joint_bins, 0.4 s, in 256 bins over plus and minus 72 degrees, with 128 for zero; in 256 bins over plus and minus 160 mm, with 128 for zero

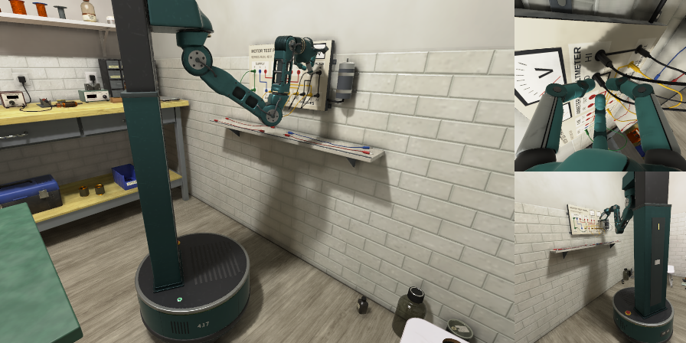R joints 6 48 128 33 -85 -158, 594 104 1130, 58 59 -56, -70 0 -72, 21, tips 0 -18 152, 16 9 152, -16 9 152. Torso joints 518. Base. Camera -40 -1054 1133, 30 88 -37, 95 -32 1

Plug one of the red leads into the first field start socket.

125 127 144 86 115 128 37 128 128 128 128 128 128 128 128 128 128 128 128 128
